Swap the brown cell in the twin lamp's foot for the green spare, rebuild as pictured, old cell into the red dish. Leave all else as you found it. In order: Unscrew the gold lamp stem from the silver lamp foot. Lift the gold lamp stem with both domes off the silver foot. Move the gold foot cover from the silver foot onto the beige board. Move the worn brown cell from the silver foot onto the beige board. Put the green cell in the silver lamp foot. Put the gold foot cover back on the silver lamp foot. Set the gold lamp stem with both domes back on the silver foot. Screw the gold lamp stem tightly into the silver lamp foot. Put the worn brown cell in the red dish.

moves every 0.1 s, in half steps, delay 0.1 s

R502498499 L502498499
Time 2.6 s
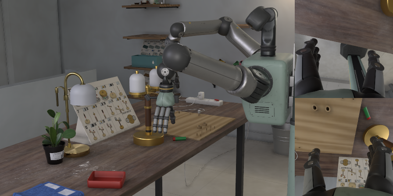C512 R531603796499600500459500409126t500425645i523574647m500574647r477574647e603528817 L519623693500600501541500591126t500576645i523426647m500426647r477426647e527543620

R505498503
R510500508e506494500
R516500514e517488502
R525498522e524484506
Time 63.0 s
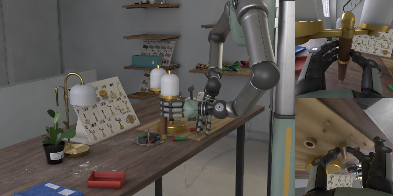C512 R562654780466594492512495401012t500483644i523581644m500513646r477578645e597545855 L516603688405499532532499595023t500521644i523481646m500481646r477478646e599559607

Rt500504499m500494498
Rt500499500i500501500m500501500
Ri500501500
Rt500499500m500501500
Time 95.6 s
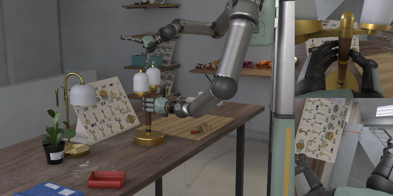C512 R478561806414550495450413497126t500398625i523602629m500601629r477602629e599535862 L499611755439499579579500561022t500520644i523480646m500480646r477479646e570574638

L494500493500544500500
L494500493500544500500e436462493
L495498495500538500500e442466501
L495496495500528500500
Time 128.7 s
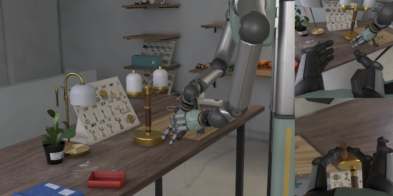C512 R534648734476594524432501427013t500484645i523587641m500514646r477586641e592580798 L532612662451526583586500551053t500536645i523466647m500466647r477466647e584518585

R501470502
R501482502r500497501
hold
Rr500497501
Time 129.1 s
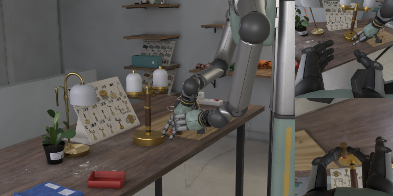C512 R534643734476594524432501427013t500484645i523585642m500514646r477580644e593580798 L532612662451526583586500551053t500536645i523466647m500466647r477466647e584518585

hold
hold
B501502500
B504508500
B508516501
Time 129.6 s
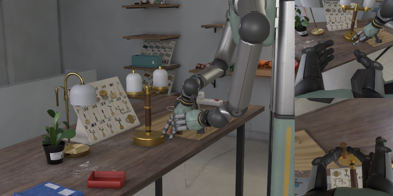C512 R533643733476594524432501427013t500484645i523585642m500514646r477579645e593580798 L531611662451526583586500551053t500536645i523466647m500466647r477466647e583518585

B512524502
B515532502
B519540502
B522545502
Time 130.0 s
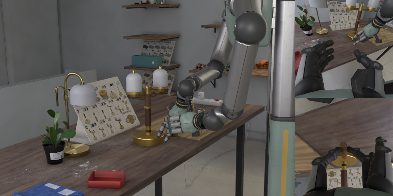C512 R526643723476594524432501427013t500484645i523585642m500514646r477579645e586580789 L524611651450526583586500552053t500536645i523466647m500466647r477466647e578518576

B524551503
B526555503
B528558503
B529560503
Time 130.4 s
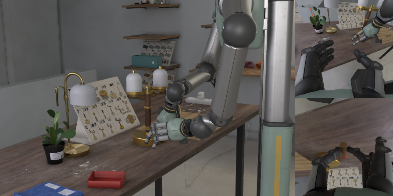C512 R512643701476594524433501426013t500484645i523585642m500514646r477579645e572580768 L511612629450526582585500552053t500536645i523466647m500466647r477466647e565518555

B530563503
B529561503
B528560504
B527558504
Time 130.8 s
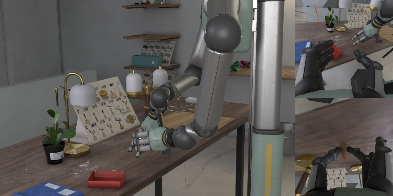C512 R495643675476594523433502426013t500484645i523585642m500514646r477579645e555580744 L494612603449526582585500553053t500536645i523466647m500466647r477466647e550518531

B526554503
B524549502
B521543502
B518537502
